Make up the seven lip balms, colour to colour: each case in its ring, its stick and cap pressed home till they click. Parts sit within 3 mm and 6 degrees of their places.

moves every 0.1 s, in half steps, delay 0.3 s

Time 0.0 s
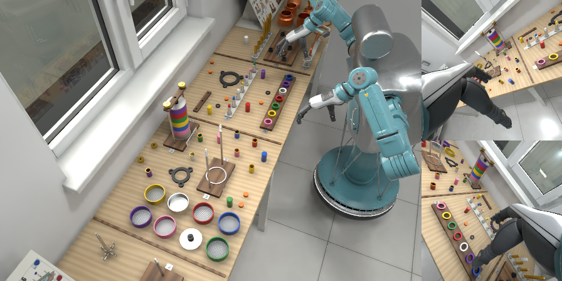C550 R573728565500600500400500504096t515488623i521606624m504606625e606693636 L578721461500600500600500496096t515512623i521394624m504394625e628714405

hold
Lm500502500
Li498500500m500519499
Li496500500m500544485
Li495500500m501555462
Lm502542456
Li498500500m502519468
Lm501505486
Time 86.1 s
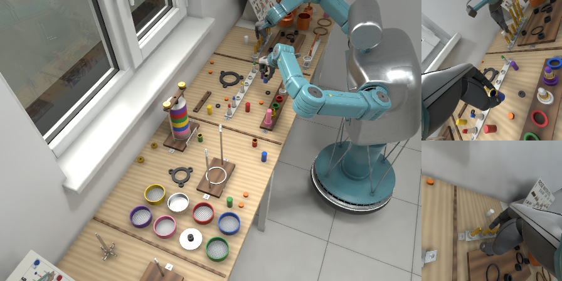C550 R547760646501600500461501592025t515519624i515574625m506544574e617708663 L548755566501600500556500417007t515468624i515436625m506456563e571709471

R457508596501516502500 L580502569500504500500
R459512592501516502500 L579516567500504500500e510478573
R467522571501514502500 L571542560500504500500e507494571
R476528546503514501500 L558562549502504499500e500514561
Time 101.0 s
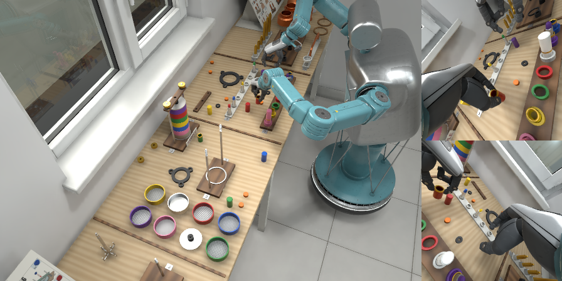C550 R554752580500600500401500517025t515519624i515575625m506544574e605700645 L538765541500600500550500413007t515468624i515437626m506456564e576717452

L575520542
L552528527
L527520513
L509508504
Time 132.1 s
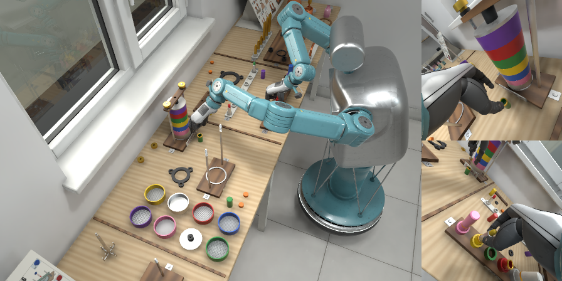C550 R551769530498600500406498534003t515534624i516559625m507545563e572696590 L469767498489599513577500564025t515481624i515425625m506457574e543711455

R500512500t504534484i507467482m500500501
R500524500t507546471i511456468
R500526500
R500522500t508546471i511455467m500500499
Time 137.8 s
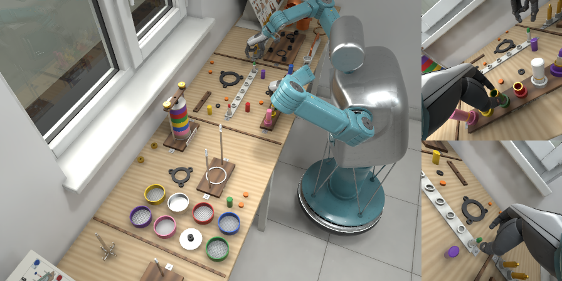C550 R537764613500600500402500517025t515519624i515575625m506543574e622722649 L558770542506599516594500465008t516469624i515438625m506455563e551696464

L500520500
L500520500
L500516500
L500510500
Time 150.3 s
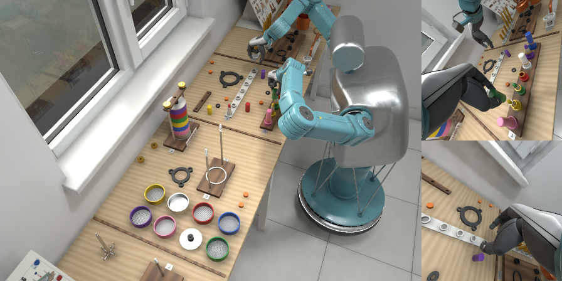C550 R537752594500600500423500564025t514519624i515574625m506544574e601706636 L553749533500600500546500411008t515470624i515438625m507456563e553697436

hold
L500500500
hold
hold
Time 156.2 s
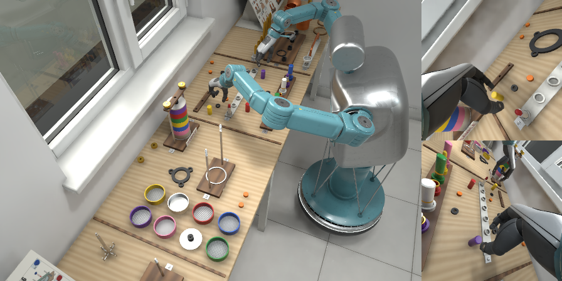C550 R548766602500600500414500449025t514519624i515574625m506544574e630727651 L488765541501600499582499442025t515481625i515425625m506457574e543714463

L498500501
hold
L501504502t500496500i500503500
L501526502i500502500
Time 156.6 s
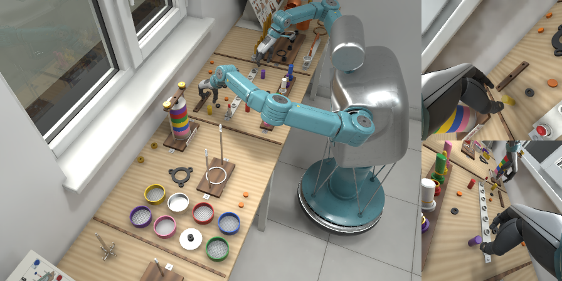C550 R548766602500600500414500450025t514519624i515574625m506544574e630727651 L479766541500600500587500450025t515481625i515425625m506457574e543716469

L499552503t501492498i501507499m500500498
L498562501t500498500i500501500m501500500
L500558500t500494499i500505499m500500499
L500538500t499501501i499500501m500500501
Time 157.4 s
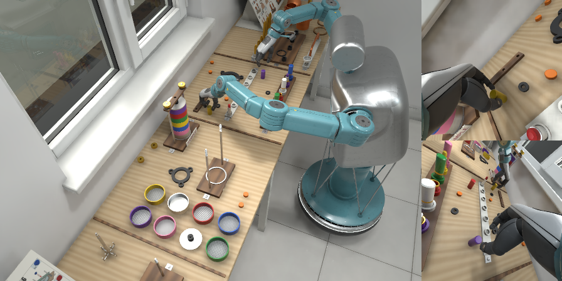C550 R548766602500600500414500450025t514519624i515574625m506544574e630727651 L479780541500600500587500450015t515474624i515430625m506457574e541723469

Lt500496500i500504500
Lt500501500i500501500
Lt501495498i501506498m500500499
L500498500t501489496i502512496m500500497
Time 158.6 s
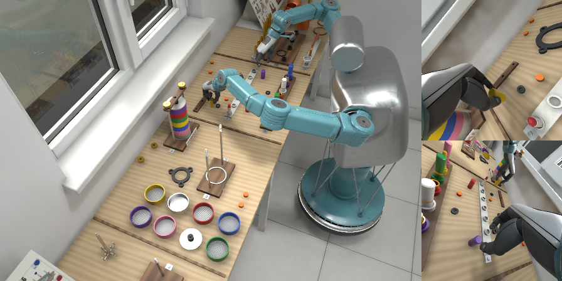C550 R548766602500600500414500450025t514519624i515574625m506544574e630728651 L484768542500600500578500438007t515468624i515437625m506457569e542718466

L602482506499520498500m500500497e511466470
L604482497499522498500e512470462
L601484487501522497500e510478459
L599484479501520497500m500499499e513480455
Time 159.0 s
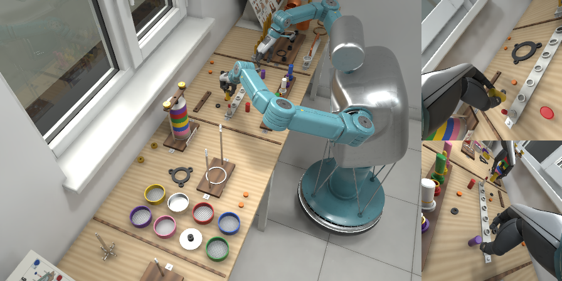C550 R548766602500600500414500450025t514519624i515574625m506544574e630727651 L505761545499600501568501426007t515468624i515437625m506457566e543710458

L600484472499520498500e514482452
L599484465499522498500e517482449
L595484461499522498500
L591484458499520498500
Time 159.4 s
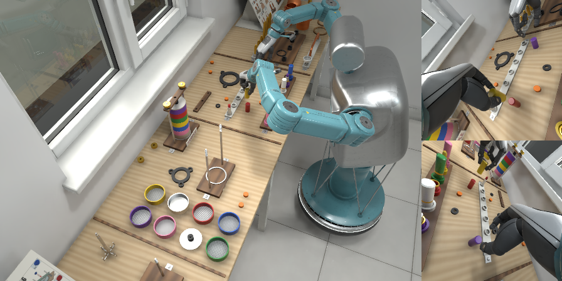C550 R548766602500600500414500449025t514519624i515574625m506544574e630728651 L526757542500600501555501417007t515468624i515437625m506456564e546705449

L575488462499520498500
L557490471499520498500
L530496485499514498500
hold
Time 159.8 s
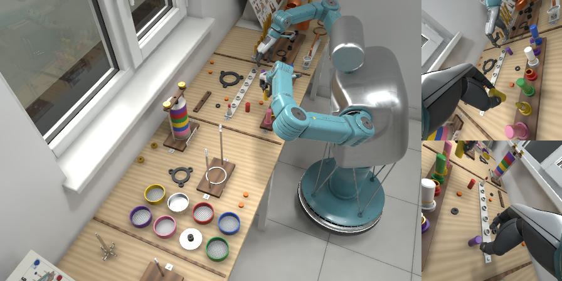C550 R548766602500600500414500450025t514519624i515574625m506544574e630728651 L546754533500600501542501409007t515468624i515437625m506456563e550702439

L500500500
hold
L500502500
L500512500e502496499
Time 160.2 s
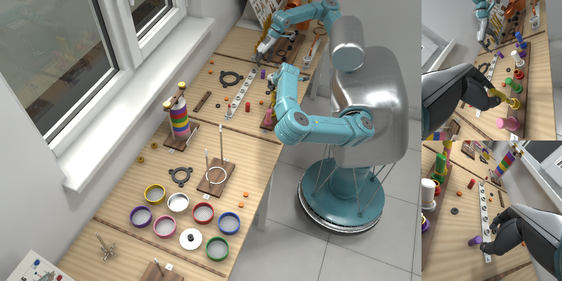C550 R548766603500600500414500450025t514519624i515574625m506544574e630728651 L551753530500600500535500406007t515468624i515437625m506456563e551702434

L502526499e497504499
L502532499e495508498
L500532500e493512499
L500532500
L500532500
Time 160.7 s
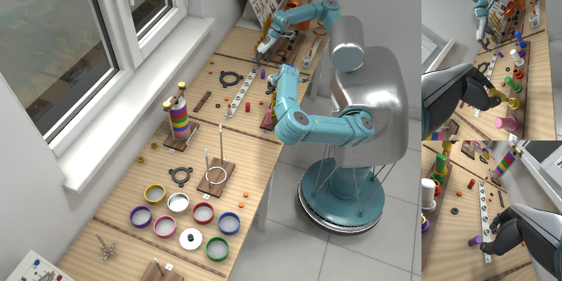C550 R548766602500600500414500450025t514519624i515574625m506544574e630727651 L551756530500600500535500406007t515468624i515437625m506456563e551702435

L500520500
hold
hold
hold
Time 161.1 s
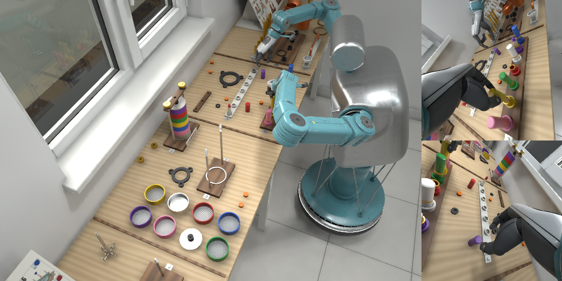C550 R548766602500600500414500450025t514519624i515574625m506544574e630727651 L552763530500600500535500406007t515468624i515437625m506456563e549705435

L500512500t502474489i504525490m500500501
L500522500t505459478i508539478
L500524500t507453471i510544471
L500520500i510545471m500499499
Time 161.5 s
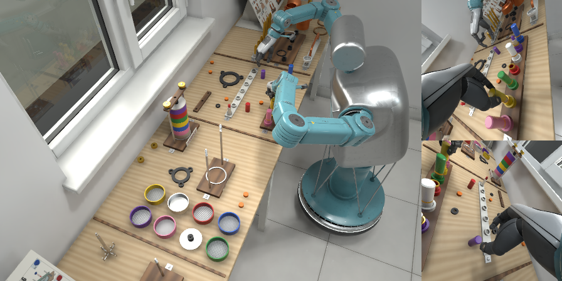C550 R548766602500600500414500450025t514519624i515574625m506544574e630727651 L551764530500600500535500406007t515468624i515437625m506456563e549705435

L500518500
L499524498t507456473i510547470
L499528498
L501528497
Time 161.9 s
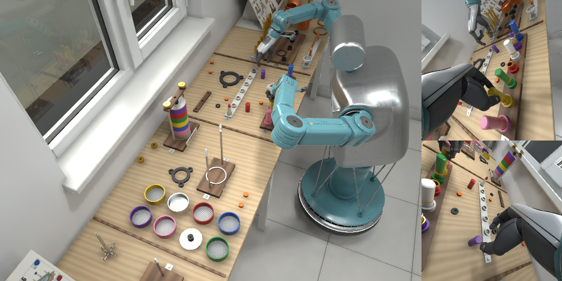C550 R548766602500600500414500450025t514519624i515574625m506544574e630727651 L552767530500600501535501406005t515465623i515435625m506455564e548708436

L501528497
hold
L499526498
hold
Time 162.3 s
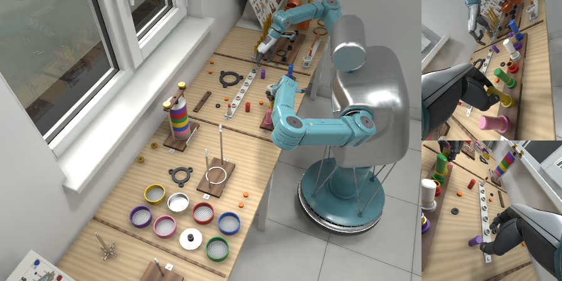C550 R548766602500600500414500450025t514519624i515574625m506544574e630727651 L552768530499600502535502406004t515463622i515434625m506455563e548708435

R498504501t500503500i500498500 L499522498t505467482i507539480
R496530502t501502500 L499512498t501488496i502515496
R496556500t501507499i501493499m500500498 L501500497t500501500i500499500
R497564499t500502500i500497500m499500500 L501500497i500498500
R500556500t500504500i500497500 L499500498t500501499i500498500
R502538499t500499501i500501501m500500501 L499500498500500500500t500501500i500498500
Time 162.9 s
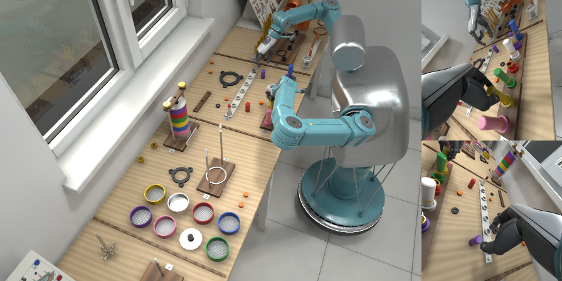C550 R548768602500600500414500450023t515521624i515573625m506544574e630728651 L552768530500600501535501406005t515464622i516434625m506455563e547709436

R500520500t500503500i500497500 L500500500t500507500i500495500m500501502
Rt500504500i500496500 Lt501515502i500491500m500501505
R500502500t500505500i500495500 Lt501513502i500493500m500502507
Rt500504500i500496500 Li500498500m500501507
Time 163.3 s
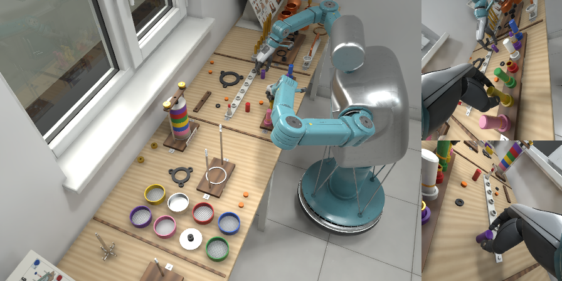C550 R548780602500600500414500450017t515524624i515570625m506544574e630730651 L551768530500600500535500406009t514467622i515431625m506455563e548708435

Rt500504500i500496500 Li500502500m500500506
Rt500504500i500495500 Li500503500
Rt500499500i500499500
R500498500499498498500t501505498i501494498m500500499 L500498500m500500501
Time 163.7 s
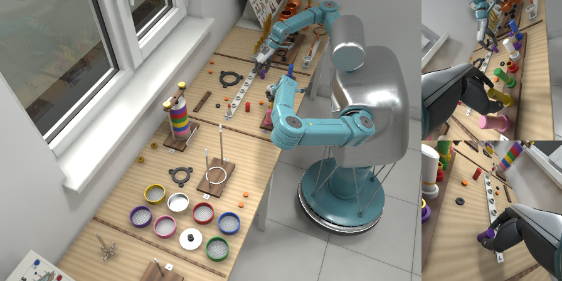C550 R548781602500600500414500450011t515529624i515566625m506544574e630730651 L552768530500600500535500406025t515480624i515423625m506457570e548708435

R501490502497486499500t501512496i502489496m500500497e498498501 L500480500500496500500e507482501
R500480500498472501500t501516495i502486495e497494499 L496460500500494500500m500500501e514472497
R506468495499466503500m500500497 L473452505500492500500
R514460488500464500500m500500497 L445456508500492500500
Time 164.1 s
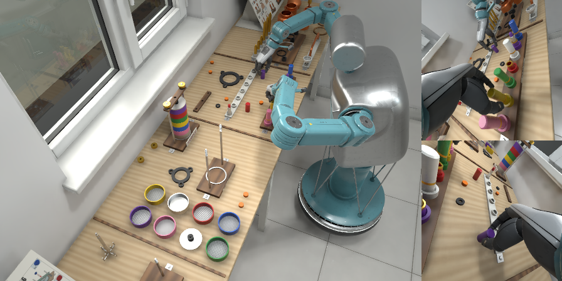C550 R548780602501600500414501449009t515529624i516564625m506544574e630730651 L552768530500600500535500406025t515481624i515426625m506456573e548708435

R522458482500462500500m500500497 L419478512500492500500
R528460477500462500500m500500497 L398502516500492500500
R532462475500464500500 L387516517500492500500e481526525
R536464473499464498500m500500497 L387518515500492500500e482524531
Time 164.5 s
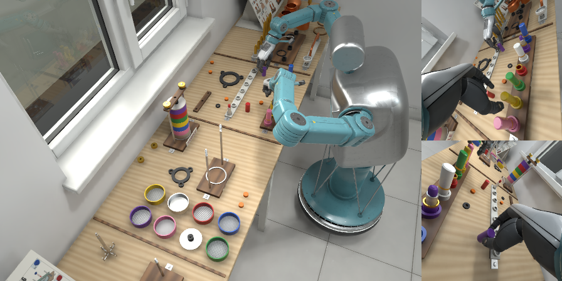C550 R550774601500600499428500431007t515531624i516563625m506544570e629729651 L546759531500600500540500408025t515481624i515426625m506456574e549704435

R536464470499464498500 L387518515499492503500e481526539
R535466471500464500500 L391518515499492503500e482528543
R536468473500464500500m500501497 L408516513501492502500e483526542
R537466472499462498500 L429510511501494502500e489520532
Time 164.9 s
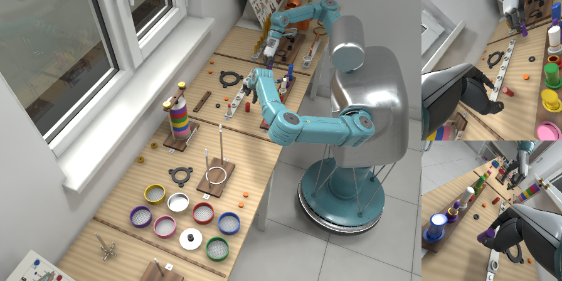C550 R556766596500600499449500414007t515531624i516563625m507544567e629727651 L523760534501600500545500411025t515481624i515426625m506456574e546709441

R536464470499462498500 L461504507501496502500
R536468470500464500500
R538472469500464500500
R538476469500464500500
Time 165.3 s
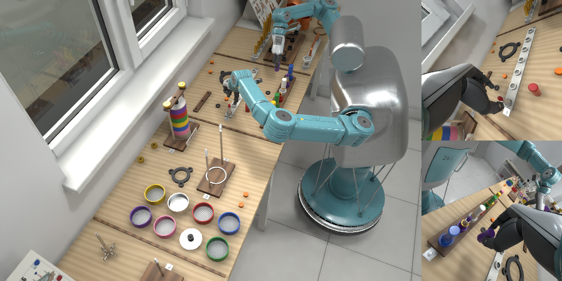C550 R564759590500600500474500403008t515531624i516563625m507545563e626725650 L504764537501600500549500413025t515481624i515426625m506456574e543715449

R530490476499464498500
R520506483499466498500
R509508491499478498500
hold
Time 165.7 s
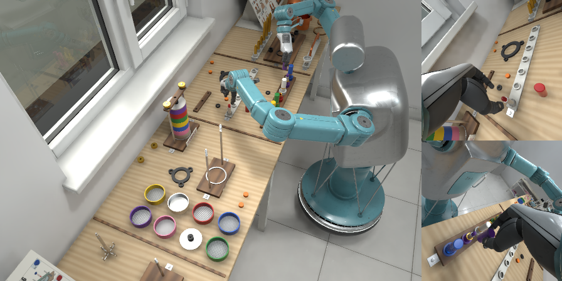C550 R572752583500600500501500400008t515531624i516563625m507545563e623722649 L502764537500600500550500413025t515481624i515426625m506456574e542715450

R500500500
hold
R500504500
R500516500e506498499
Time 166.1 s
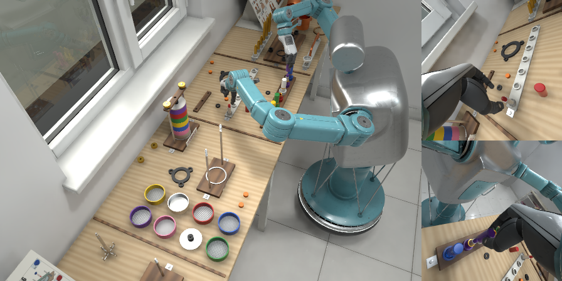C550 R575753581501600499517499402008t515531624i516563625m507545563e619721649 L502764537500600500550500413025t515481624i515426625m506456574e542715450

R502528499
R502532499
R500534500 L500502500
R498534501
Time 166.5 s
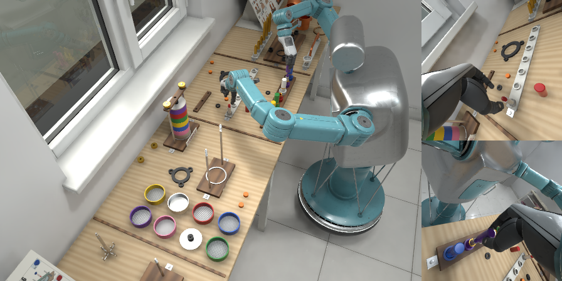C550 R575755581501600499517499401008t515531624i516563625m507545563e620721649 L502764537500600500550500413025t515481624i515426625m506456574e542715450

R500530500
R500518500
R500506500
R500500500501500502500
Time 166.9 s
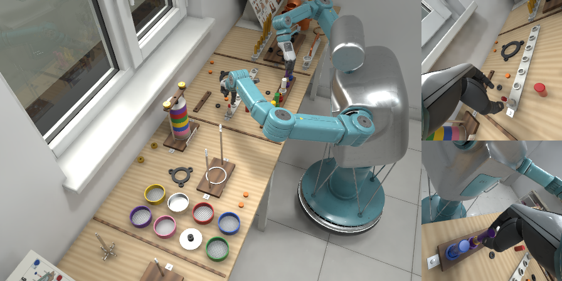C550 R575762581501600499517499401008t515531624i516563625m507545563e620723649 L502764537500600500550500413025t515481624i515426625m506456574e542715450

hold
R500502500t503519494i503482494m500500501
R501512502t505534484i506468484
R501522502t507547472i509456471
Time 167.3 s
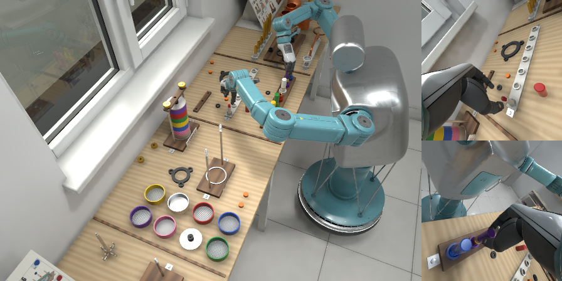C550 R575764581500600500517500401008t515531624i516563625m507545563e621724649 L502764537500600500550500413025t515481624i515426625m506456574e542715450

R500524500i510456471
R499520498i510455470
R500518500m500500499
R501524502
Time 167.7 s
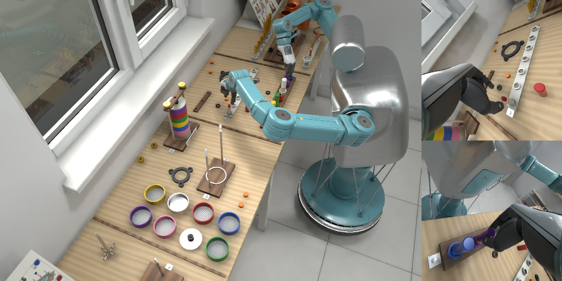C550 R575767581500600500517500401006t516533623i516563625m507545564e621725650 L502764537500600500550500413025t515481624i515426625m506456574e542715450

R501526502
R501528502
R500528500
hold
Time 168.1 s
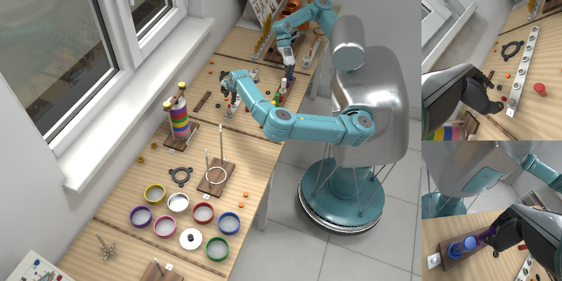C550 R575768581499600499517499401004t515536622i515565625m507545563e621726650 L502764537500600500550500413025t515481624i515426625m506456574e542715450

hold
hold
R501508502t505533483i508461481 L498528501t500498500i500502500
R501502502t501512496i502485496 L500554500t500495500i500504500
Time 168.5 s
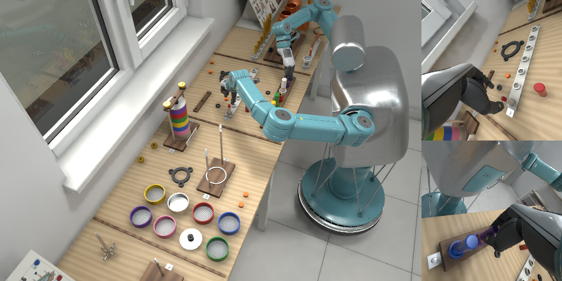C550 R575770581500600499517499401004t515536622i515566625m507545563e621727650 L502764537500600500550500413025t515481624i515426625m506456574e542715450

R500502500t500499500i500501500 L499566498i500504500
Ri500502500 L500558500t500496500i500504500
Rt500499499i500502500 L500538500t500496500i500504500
Rt500499500i500502500 L500520500i500504500
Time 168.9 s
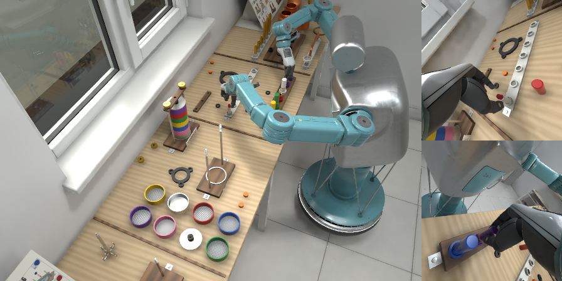C550 R575770581500600499517499401006t515535623i515566625m507545563e621727650 L502771537500600500550500413021t515478624i515428625m506456574e542718450

Rt500493500i500505500m500500502 Lt500496500i500504500
Rt500485501i500509500m500499506 Lt500496500i500504500
Rt500487502i500507501m500498507 Lt500496500i500504500
Rt500492502i500502501m500499507 Lt500496500i500505500
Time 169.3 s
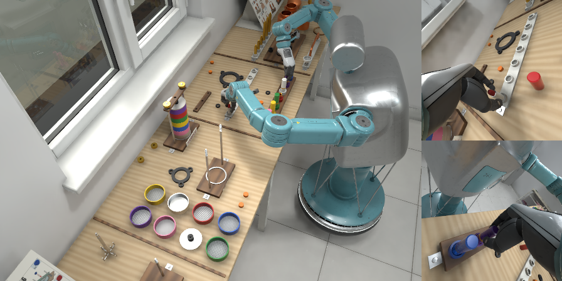C550 R575770581500600500517500401009t515533622i515569625m507545563e621727650 L502778537500600500550500413014t516474624i515433625m506456574e541722449

Ri500498500m500500506 Lt499496500i500505500
Lt499496500i500505500
Lt499496500i500505500
Lt500497499i500503499
